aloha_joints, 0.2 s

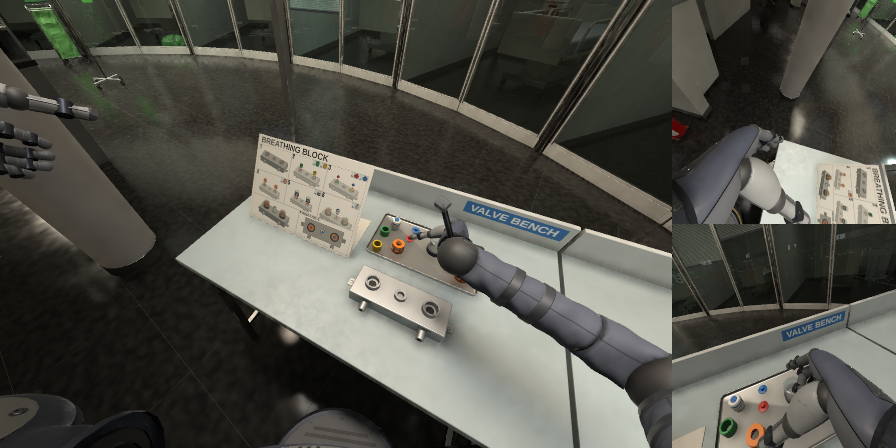R joints 42 43 -61 110 2 -78 135, 612 -200 152, 61 36 -71, 51 -86 0, 71, tips 15 -12 123, 15 104 124, 6 43 78, -10 40 70, -22 39 62. L joints 36 112 3 128 95 -92 149, 393 409 509, 71 -27 -65, 6 -90 43, 96, tips 15 12 123, 21 -106 124, 4 -106 125, -13 -107 122, -28 -104 102. Torso joints 771. Base. Camera 129 10 662, 68 8 -73, 12 -99 0
[0.625, 1.962, 0.057, 2.236, 1.664, -1.603, 2.598, 1.00, 0.015, 0.012, 0.123, 0.021, -0.106, 0.124, 0.004, -0.106, 0.125, -0.013, -0.107, 0.122, -0.028, -0.104, 0.102, 0.725, 0.746, -1.060, 1.915, 0.042, -1.363, 2.363, 0.74, 0.015, -0.012, 0.123, 0.015, 0.104, 0.124, 0.006, 0.043, 0.078, -0.010, 0.040, 0.070, -0.022, 0.039, 0.062, 0.771, 0.000, 0.000, 0.000]

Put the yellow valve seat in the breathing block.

[0.626, 1.961, 0.055, 2.235, 1.664, -1.603, 2.596, 1.00, 0.015, 0.012, 0.123, 0.021, -0.106, 0.124, 0.004, -0.106, 0.125, -0.013, -0.107, 0.122, -0.028, -0.104, 0.102, 0.720, 0.723, -1.067, 1.907, 0.024, -1.374, 2.368, 0.64, 0.015, -0.002, 0.124, 0.015, 0.093, 0.125, 0.006, 0.044, 0.075, -0.010, 0.040, 0.066, -0.021, 0.038, 0.060, 0.771, 0.000, 0.000, 0.000]
